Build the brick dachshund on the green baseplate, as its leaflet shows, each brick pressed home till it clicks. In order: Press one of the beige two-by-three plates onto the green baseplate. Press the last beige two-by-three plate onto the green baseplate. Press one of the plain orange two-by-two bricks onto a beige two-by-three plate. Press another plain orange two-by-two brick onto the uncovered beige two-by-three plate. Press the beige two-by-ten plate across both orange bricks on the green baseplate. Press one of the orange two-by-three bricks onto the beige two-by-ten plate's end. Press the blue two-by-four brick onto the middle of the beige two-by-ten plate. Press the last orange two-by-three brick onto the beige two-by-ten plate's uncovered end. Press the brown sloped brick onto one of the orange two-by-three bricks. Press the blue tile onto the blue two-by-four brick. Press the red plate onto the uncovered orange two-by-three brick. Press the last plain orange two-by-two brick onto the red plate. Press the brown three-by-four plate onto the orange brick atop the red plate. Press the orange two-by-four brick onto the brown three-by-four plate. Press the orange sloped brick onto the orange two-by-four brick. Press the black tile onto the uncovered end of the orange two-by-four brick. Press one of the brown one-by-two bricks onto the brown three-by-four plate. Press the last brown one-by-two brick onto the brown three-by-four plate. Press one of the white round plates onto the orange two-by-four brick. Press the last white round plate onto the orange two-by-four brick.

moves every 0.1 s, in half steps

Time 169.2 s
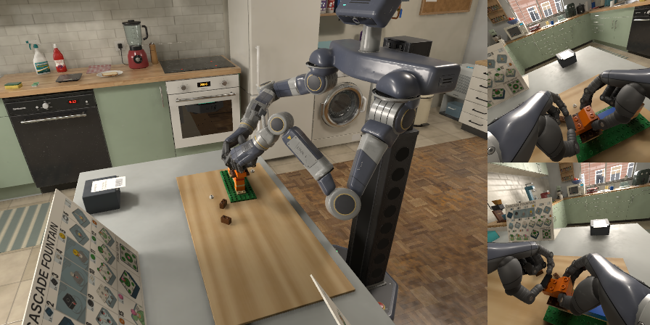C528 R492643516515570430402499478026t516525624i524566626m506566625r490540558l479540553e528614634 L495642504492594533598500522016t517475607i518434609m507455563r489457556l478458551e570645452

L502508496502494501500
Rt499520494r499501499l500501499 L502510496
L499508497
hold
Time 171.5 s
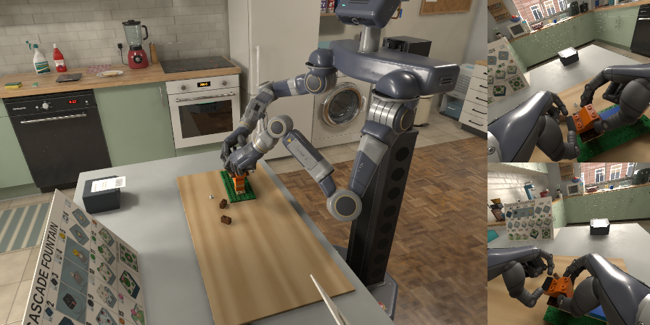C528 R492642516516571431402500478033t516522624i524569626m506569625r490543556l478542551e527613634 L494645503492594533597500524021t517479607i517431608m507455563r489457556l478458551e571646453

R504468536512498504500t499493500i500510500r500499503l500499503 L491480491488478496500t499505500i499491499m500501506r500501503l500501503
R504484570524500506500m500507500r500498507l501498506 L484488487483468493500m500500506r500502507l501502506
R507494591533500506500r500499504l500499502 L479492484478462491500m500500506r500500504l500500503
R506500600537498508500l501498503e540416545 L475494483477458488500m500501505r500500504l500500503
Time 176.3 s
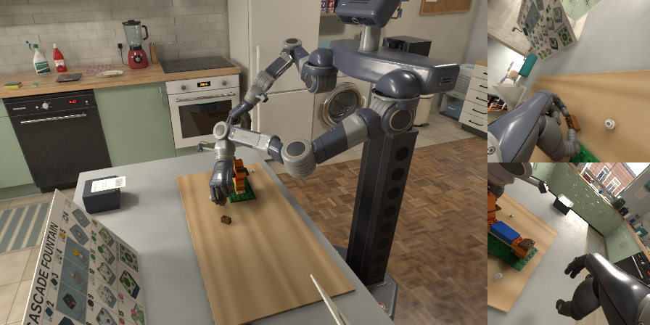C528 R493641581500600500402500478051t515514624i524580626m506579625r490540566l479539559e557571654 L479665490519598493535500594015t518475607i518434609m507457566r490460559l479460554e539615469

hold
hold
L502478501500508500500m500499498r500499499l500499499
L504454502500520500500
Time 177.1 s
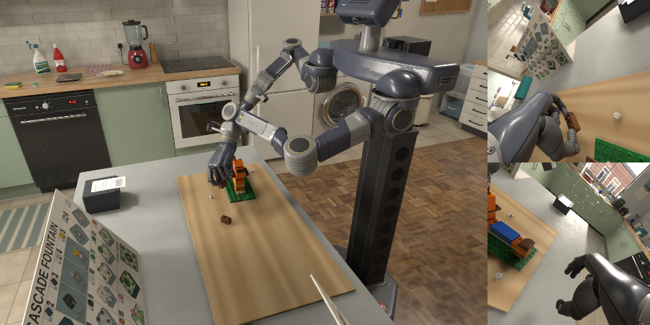C528 R493641581500600500402500478051t515514624i524580626m506579625r490540566l479539559e557571654 L480649491516598488559500581016t518475607i518434609m507456563r490458556l478458551e539607460

L522400523501568498500e507454452
L525410526501572498500e511460454
L526426527500574500500e515468454
L528438528500576500500
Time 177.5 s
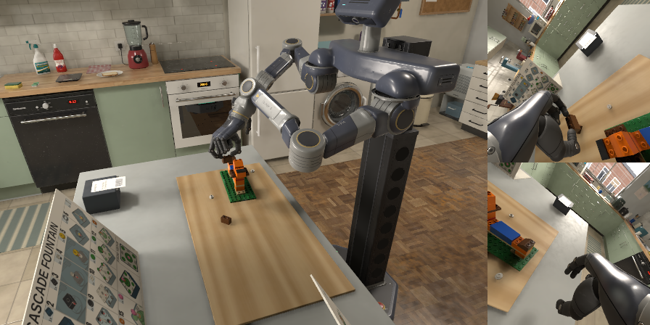C528 R493641581500600500402500478051t515514624i524580626m506579625r490540566l479539559e557571654 L484626497507598480594500533016t518475607i518434609m507456563r490458556l478458551e541599449

L530450529501576498500
L529460531503576499500
L529468531502576501500e523502465
L530476529500576500500
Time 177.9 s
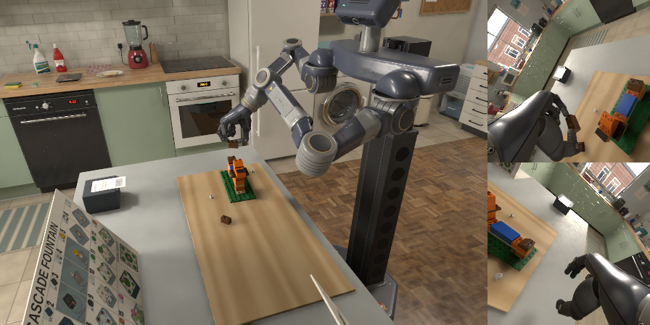C528 R493641581500600500402500478051t515514624i524580626m506579625r490540566l479539559e557571654 L490617504495598480597500476016t518475607i518434609m507456563r490458556l478458551e546598441

L530486529500576500500
L528502528501576498500
L528526528501576498500
L527552525502574501500
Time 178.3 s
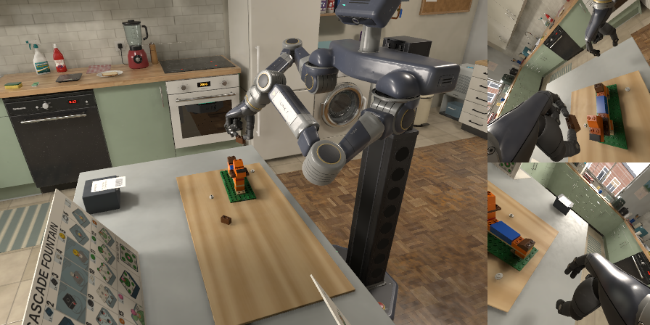C528 R493641581500600500402500478051t515514624i524580626m506579625r490540566l479539559e557571654 L495617510487598485573499432016t518475607i518434609m507456563r490458556l478458551e550604438

L521576520502566501500e529562492
L514590512500558500500e529558497
L509584505500546500500e524552501
L506570501500534500500e521542504
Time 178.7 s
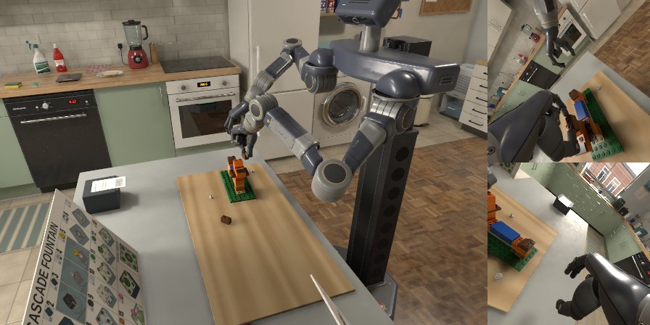C528 R493641581500600500402500478051t515514624i524580626m506579625r490540566l479539559e557571654 L498636515481598494531500405016t518475607i518434609m507456563r490458556l478458551e556617437

L503548499500520500500e514528503
L503530499500510500500e508516502
L504514497500504500500
hold
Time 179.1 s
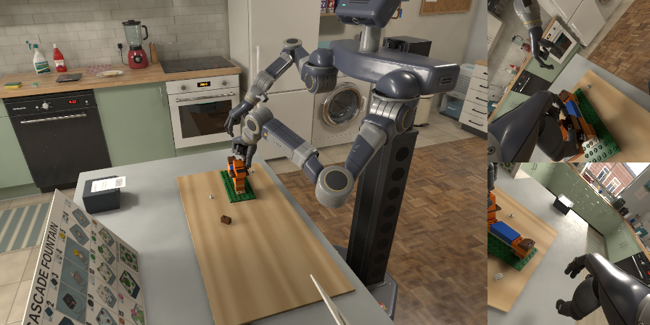C528 R493641581500600500402500478051t515514624i524580626m506579625r490540566l479539559e557571654 L498643515481598496521500402016t518475607i518434609m507456563r490458556l478458551e558621437

hold
L503500499
hold
L501502498500502500500
L496504498
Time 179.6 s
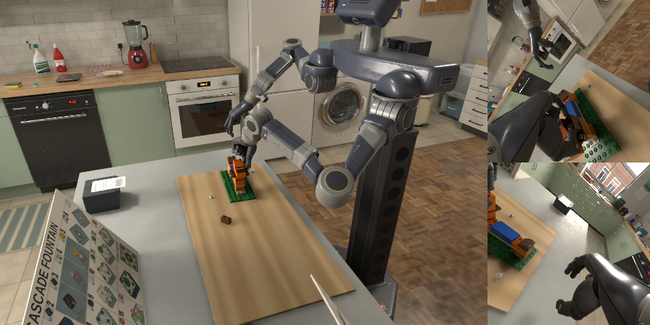C528 R493641581500600500402500478051t515514624i524580626m506579625r490540566l479539559e557571654 L498644515481598496520500402016t518475607i518434609m507456563r490458556l478458551e558621437

L496506498
L498506499
L502506501
L502504501
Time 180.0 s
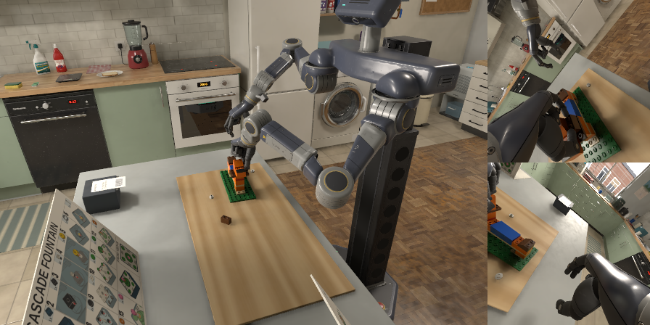C528 R493641581500600500402500478051t515514624i524580626m506579625r490540566l479539559e557571654 L497645515481598496520500402016t517475607i518434609m507456563r490458556l478458551e558622438

L502502501
hold
hold
L503504499
L501508498
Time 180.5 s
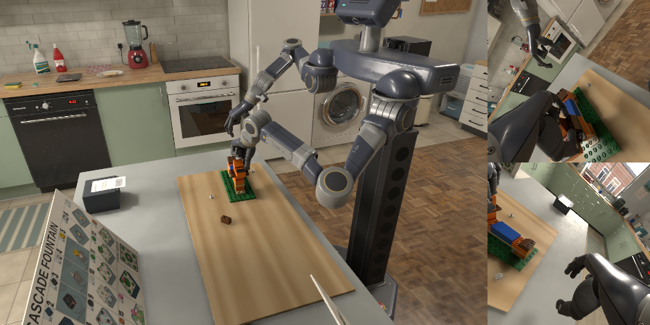C528 R493641581500600500402500478051t515514624i524580626m506579625r490540566l479539559e557571654 L497646515481598496520500402016t517475607i518434609m507456563r490458556l478458551e558622438

L501510498
L501510498
hold
hold
L500506500t499495498i501506498
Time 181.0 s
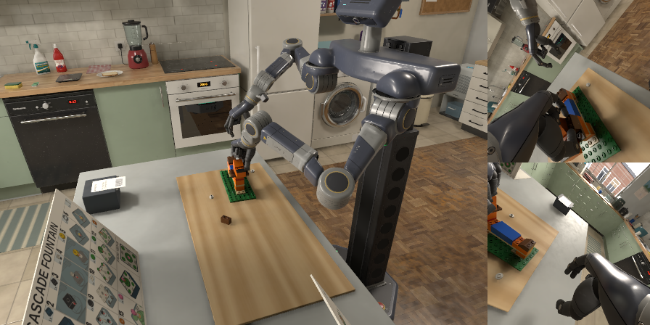C528 R494641581500600500402500478051t515514624i524580626m506579625r490540566l479539559e557571654 L497646515480598496520500402016t517475607i518434608m507456563r490458556l478458551e559623438

L501502498t500500501i500501500
L501500498t500502500i500499500
L501496498t500503500i500497500
L502480496501498498500t499505501i499495500
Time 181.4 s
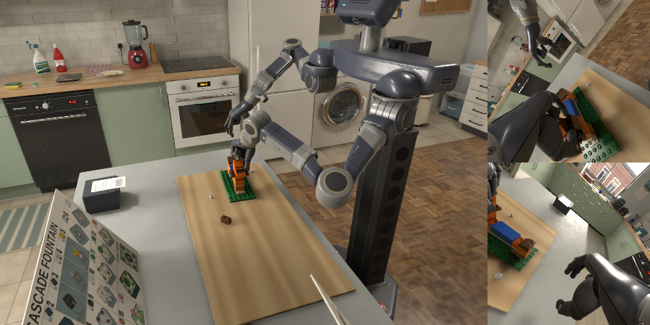C528 R493641581500600500402500478051t515514624i524580626m506579625r490540566l479539559e557571654 L497646515481598496520500402018t517477607i518433608m507456563r490458556l478458551e558622438

L500462491501494498500t499508501i499491500m500501503r500501502l500501501
L492456469501484494500t498507500i498490500m500501506r500502506l501503503
L482460443503470490500t499504499i499493499m500502507r500501505l501503504
L473482418505458487500m500500506l501501505e519486472
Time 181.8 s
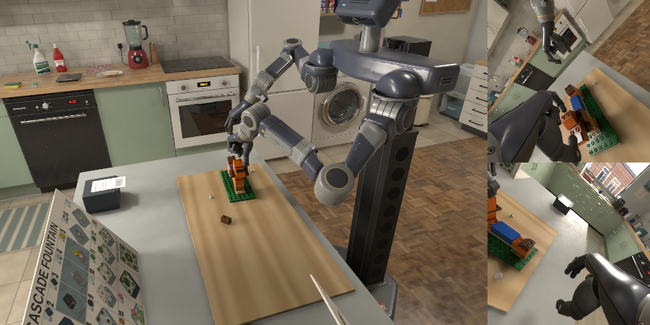C528 R493641581500600500402500478051t515514624i524580626m506579625r490540566l479539559e557571654 L496639510485599495529500404030t516485608i516423608m507457567r490460560l478460553e558618436

L467506404507452486500m500499505r500500502l500500503e530496468
L467522399508452484500m500499504r500500502l500500502
L468532402510452485500r500500502l500500502
L468540405511452488500r500500502
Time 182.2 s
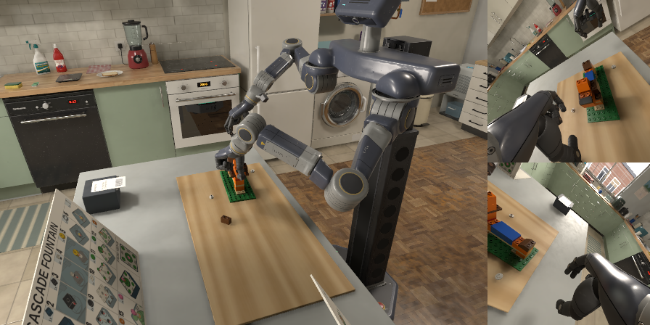C528 R493641581500600500402500478051t515514624i524580626m506579625r490540566l479539559e557571654 L488642487499600499564500423031t516485607i516421607m507456574r490459563l478461557e565619430

L470550410510454489500r500500502l500500502
L476558420509460491500r500500502
L481564436508468493500r500500502e523524499
L489564460505478496500l501500501e519522503
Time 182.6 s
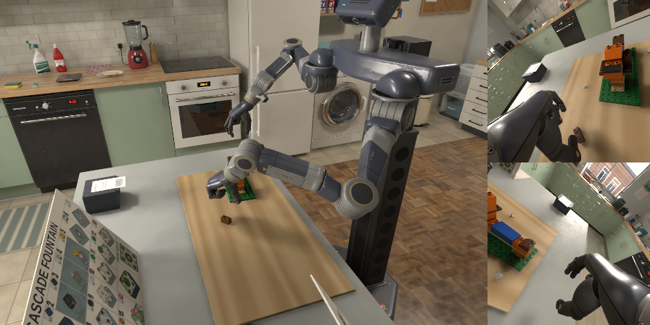C528 R493641581500600500402500478051t515514624i524580626m506579625r490540566l479539559e557571654 L482654470506600508584499446031t516485607i516421607m507456574r490459565l478461559e571625429

L495556479503488499500
L499542493500494500500
L503526499
L502512501
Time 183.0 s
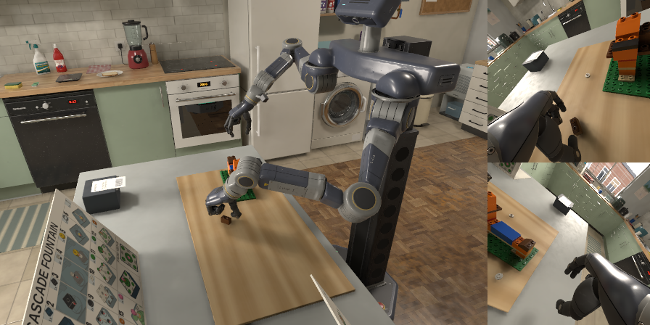C528 R493641581500600500402500478051t515514624i524580626m506579625r490540566l479539559e557571654 L481664468506599509587499451031t516485607i516421607m507456574r490459566l479461560e573629431

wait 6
L502498501
hold
hold
hold
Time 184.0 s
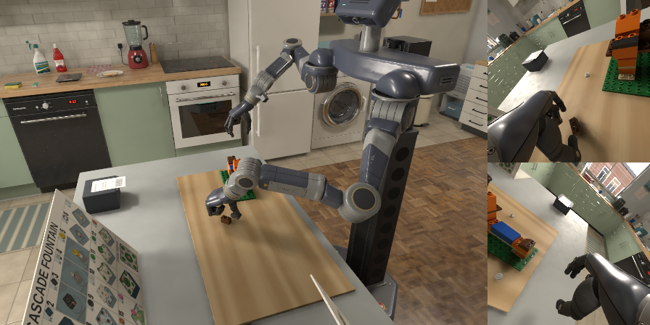C528 R493641581500600500402500478051t515514624i524580626m506579625r490540566l479539559e557571654 L481665468506599509587499451031t516485607i516421607m507456574r490459566l479461560e573629431

L504504500502504501500t501495499i501505500
L504508500501508503500
L504514500501506503500i501505500
L504516500502504501500t500496500i500505500
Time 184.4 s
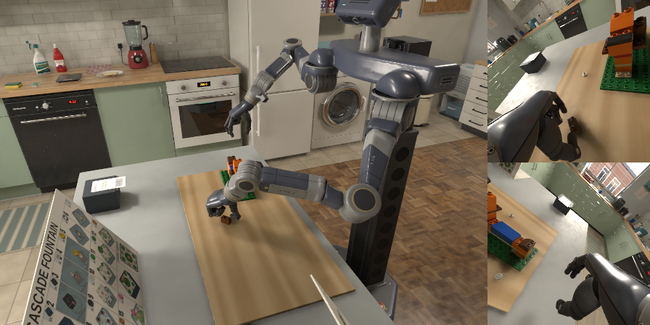C528 R493641581500600500402500478051t515514624i524580626m506579625r490540566l479539559e557571654 L481666468505599509585500448025t517481606i517426607m507456574r490459566l479461560e574631431

L503514499500502500500i500505500
L500508500i500505500
L502504501t500498500i500505500
Lt501497500i501505500
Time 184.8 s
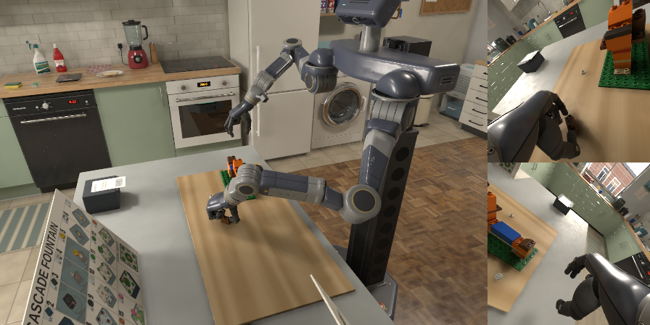C528 R493641581500600500402500478051t515514624i524580626m506579625r490540566l479539559e557571654 L481669468506599509585500447018t516477607i517432608m507456574r490459566l479461560e574631432

Lt501497500i501505500
Lt500499500i500501500
Lt500497498i500503498m500500499r500500499l500500499
Lt500493497i501506497m500500497r500500497l500500497
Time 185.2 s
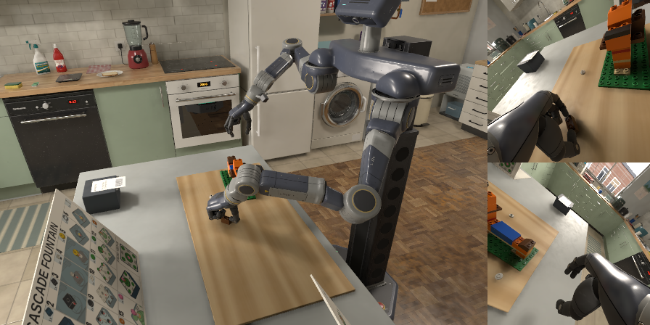C528 R493641581500600500402500478051t515514624i524580626m506579625r490540566l479539559e557571654 L482669468506599509585500447016t517476607i517434608m507456574r490459566l479461559e574632432

Lt501491497i502509496
Lt500492497i502510496m500500497r500500497l501500497
L503494499t501491496i502512495m500500497r500500497l501499498
L503488499t500491496m500500497l501499498
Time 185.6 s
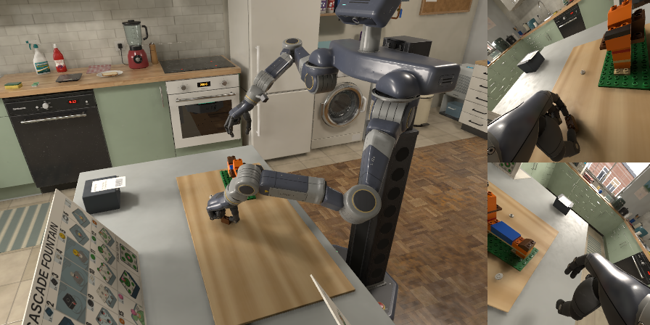C528 R493641581500600500402500478051t515514624i524580626m506579625r490540566l479539559e557571654 L482669468506599509585500447015t517475607i518433608m507456570r490459563l479461556e574631432

L503482499m500500497r500500497l500500498
L502482501
L502488501i501511495m500500497r499500497l500500498
hold
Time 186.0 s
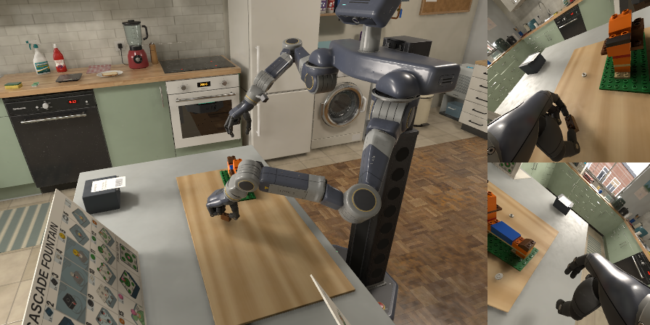C528 R493641581500600500402500478051t515514624i524580626m506579625r490540566l479539559e557571654 L482666468506599509585500447015t517475607i518434608m507456567r491460559l479460554e574630431

Lm500500497r500499498l500499498
L501498498
L502496501
L502484513500508500500m500499499r499499499l500499499
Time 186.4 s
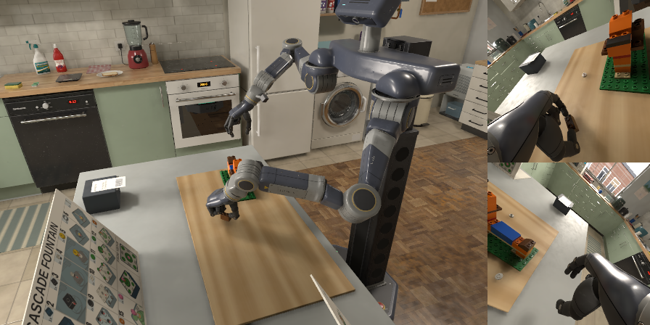C528 R493641581500600500402500478051t515514624i524580626m506579625r490540566l479539559e557571654 L481665468506599509585500447015t517475607i517434608m507456564r490459557l479459552e573630431

L504470527500516500500
L506456546500526500500e469472499
L507444565500534500500r500499499e460464504
L508436576500540500500
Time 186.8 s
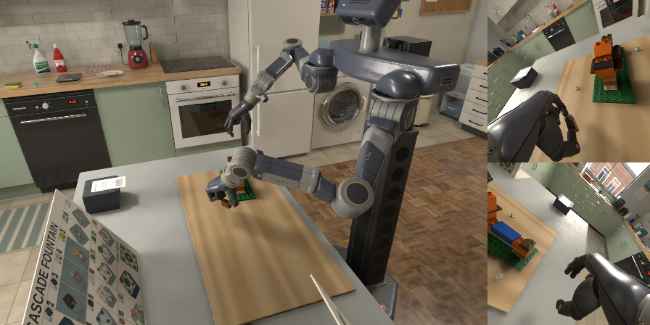C528 R493641581500600500402500478051t515514624i524580626m506579625r490540566l479539559e557571654 L482658476507599508576500435016t517475607i517434608m507455563r490458556l478458551e567625432

L508432583501544498500
L508432588501546498500
L510432589501548498500
L510444589501548498500
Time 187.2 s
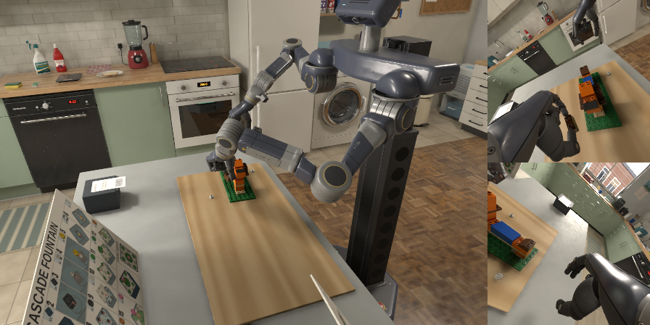C528 R493641581500600500402500478051t515514624i524580626m506579625r490540566l479539559e557571654 L484644494510599505550500413016t517475607i517434608m507455563r490457556l478458551e554616439

L509462586500544500500e446460551
L507494565500534500500
L506524541500524500500
L506534519500514500500
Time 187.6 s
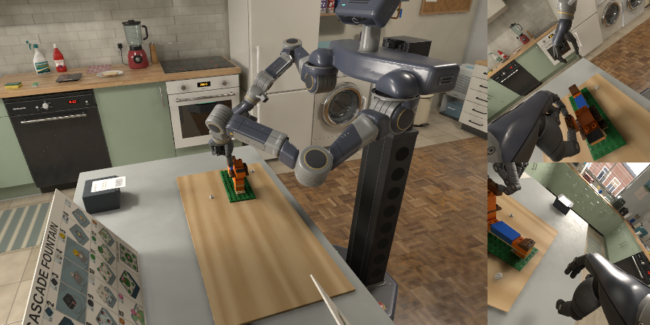C528 R493641581500600500402500478051t515514624i524580626m506579625r490540566l479539559e557571654 L485639510512599502522499403016t517475607i517434608m507455563r490457556l478458551e545611448

L504526505
L503514499
hold
hold
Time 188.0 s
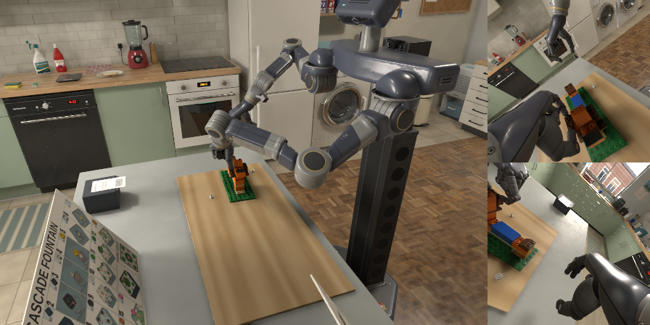C528 R493641581500600500402500478051t515514624i524580626m506579625r490540566l479539559e557571654 L485644512512599501518499402016t517475607i517434608m507455563r490457556l478458551e545613449

hold
L504502497501500498500
L505506498501498498500
L507506499
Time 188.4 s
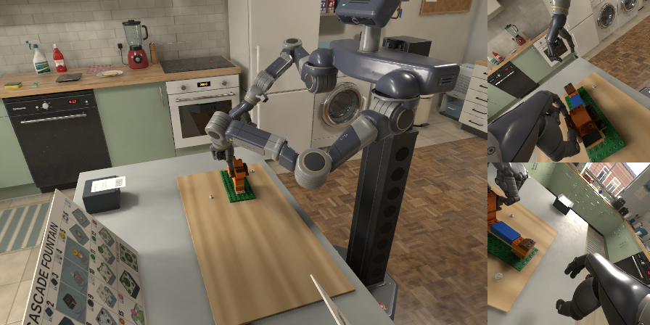C528 R493641581500600500402500478051t515514624i524580626m506579625r490540566l479539559e557571654 L486645512513599501519499402016t517475607i517434608m507455563r490457556l478458551e546613449

L507504499
L504504500
L502506501
L502504501
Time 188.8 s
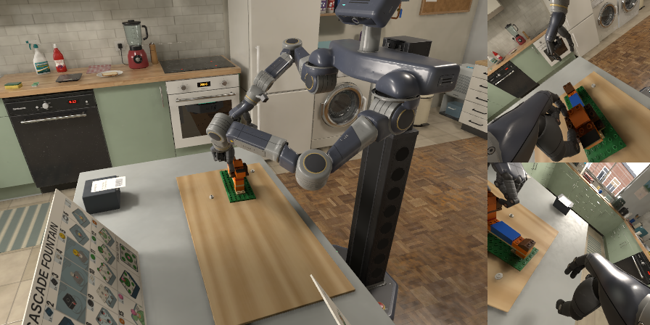C528 R493641581500600500402500478051t515514624i524580626m506579625r490540566l479539559e557571654 L486646512513599501519499402016t517475607i517434608m507455563r490457556l478458551e546614449

hold
hold
L504504500
L504508500
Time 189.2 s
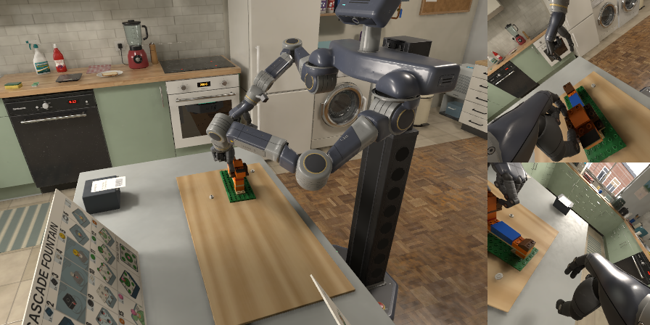C528 R493641581500600500402500478051t515514624i524580626m506579625r490540566l479539559e557571654 L486646512513599501519499402016t517475607i517434608m507455563r490457556l478458551e546614449

L504510500
L504508500
L504508500t499490496
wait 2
L504504500t499495498i501506498
L504500500t501500500i500501500
